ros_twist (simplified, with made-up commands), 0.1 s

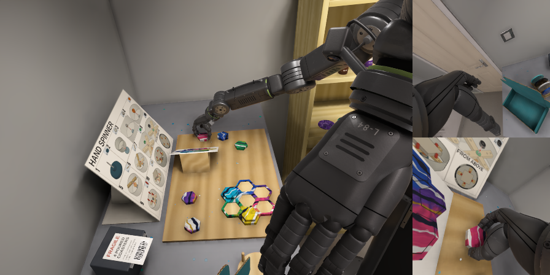R 239 -744 25, -1 0 -100, 41 -91 0, 41, tips 13 11 105, 20 65 105, 5 65 105, -9 34 52, -17 33 47. L 567 5 519, 0 0 -100, -100 0 0, 81, tips 13 10 103, 18 -89 104, 3 -90 105, -11 -90 102, -24 -88 86. Base. Camera 708 84 749, -40 -68 -61, -82 57 -10

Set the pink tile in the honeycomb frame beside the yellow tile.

right_twist: {linear: {x: -0.002, y: -0.001, z: 0.072}, angular: {x: 0.00, y: 0.00, z: 0.00}}
right_gripper: {position: 0.026}
right_thumb: {thumb_x: 0.001, thumb_y: -0.021, thumb_z: 0.001}
right_index: {index_x: -0.001, index_y: 0.016, index_z: 0.002}
right_middle: {middle_x: 0.002, middle_y: 0.021, middle_z: 0.008}
right_ring: {ring_x: 0.001, ring_y: 0.002, ring_z: -0.010}
right_little: {little_x: 0.000, little_y: 0.000, little_z: 0.000}
left_twist: {linear: {x: 0.000, y: 0.000, z: 0.000}, angular: {x: 0.00, y: 0.00, z: 0.00}}
left_gripper: {position: 0.081}
left_thumb: {thumb_x: 0.000, thumb_y: 0.000, thumb_z: 0.000}
left_index: {index_x: 0.000, index_y: 0.000, index_z: 0.000}
left_middle: {middle_x: 0.000, middle_y: 0.000, middle_z: 0.000}
left_ring: {ring_x: 0.000, ring_y: 0.000, ring_z: 0.000}
left_little: {little_x: 0.000, little_y: 0.000, little_z: 0.000}
cmd_vel: {linear: {x: 0.000, y: 0.000}, angular: {z: 0.00}}
